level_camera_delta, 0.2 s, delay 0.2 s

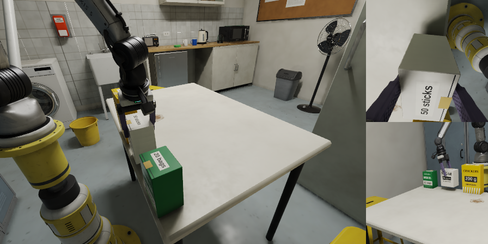R -142 265 439, -14 95 28, -90 0 -44, 69. Camera 387, -1 48 88, 100 3 0

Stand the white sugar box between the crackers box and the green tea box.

R497506499500495500493
